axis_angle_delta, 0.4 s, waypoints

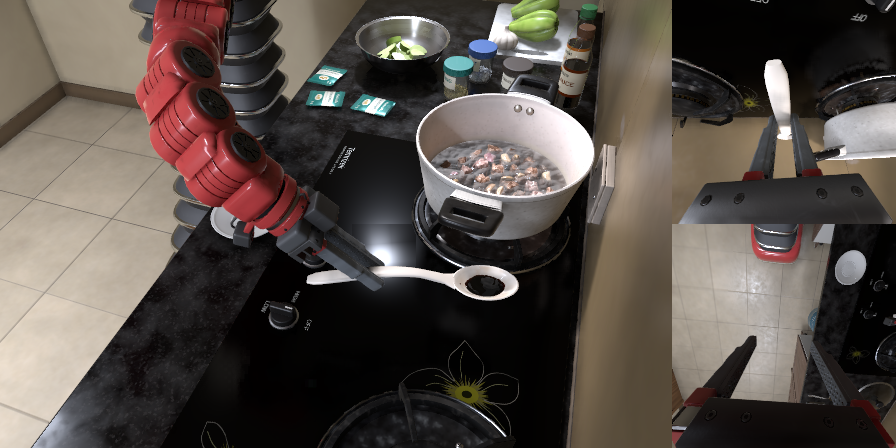R 601 117 380, 0 0 -100, 0 100 0, 80. L 556 627 107, -17 69 -71, -97 -24 0, 18. Camera 1010 768 665, -66 -27 -70, -34 94 -4

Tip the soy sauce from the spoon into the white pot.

right position: 0.0 0.1 0.1
left position: 3.1 -0.9 5.2; rotation: 0.51 0.79 0.33 0.5; gripper: 0.0
